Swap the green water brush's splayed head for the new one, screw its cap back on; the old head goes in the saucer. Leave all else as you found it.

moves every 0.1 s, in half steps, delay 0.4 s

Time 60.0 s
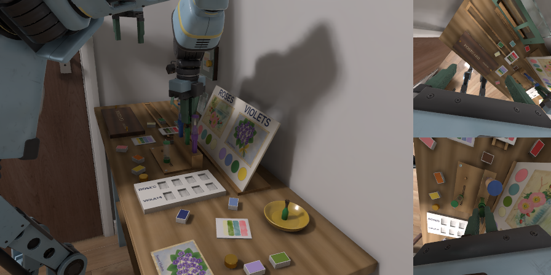C524 R489583459500600500559500580013e501483397 L430535534500600500583500444110e356497547

R500500500
hold
hold
hold
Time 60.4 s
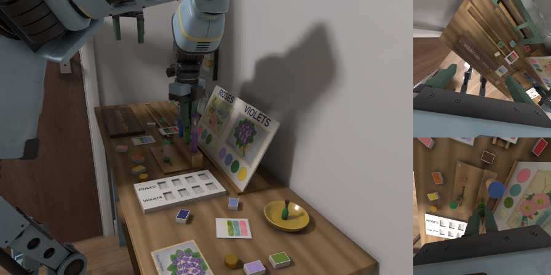C524 R489586459500600500559500581013e501484398 L430535534500600500583500444110e356497547

hold
hold
R500500500501542502500
R500500500501584502500
R500500500500598500500
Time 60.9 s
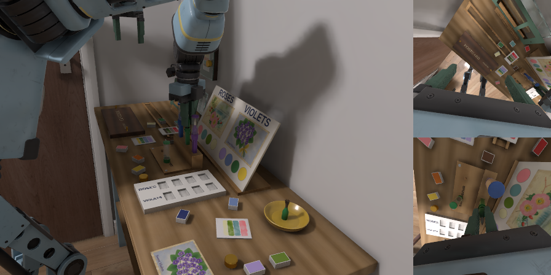C524 R489586459500600500559500581013e501484398 L430535534500600500583500444110e356497547

R500500500500592500500
R500500500500570500500
R500500500500546500500
R500500500500534500500
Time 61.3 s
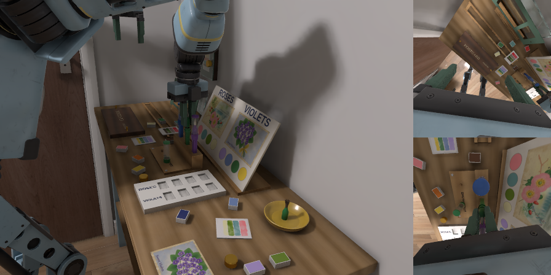C524 R489586459500600500586500550013e501484398 L430535534500600500583500444110e356497547

R500500500500532500500
R500500500500532500500
R500500500500536500500
R500500500500560500500
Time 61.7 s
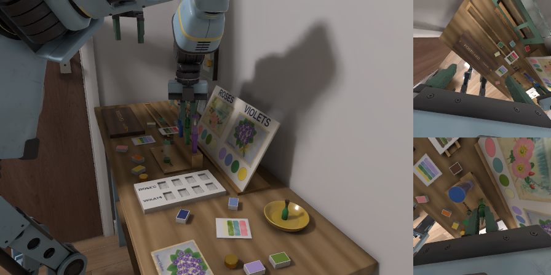C524 R489586459500600500600500505013e501484399 L430535534500600500583500444110e356497547

R500500500500584500500e501504497
R500500500500596500500
R500500500501600502500
R500500500501600502500
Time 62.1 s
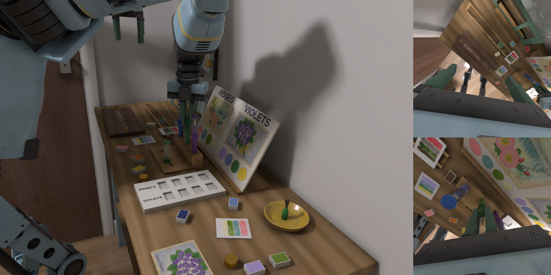C524 R489586459500600500597500476013e501484399 L430535534500600500583500444110e356497547

R498500501500598500500
R498500501500598500500
R498500501500598500500
R500500500501598502500e501506497
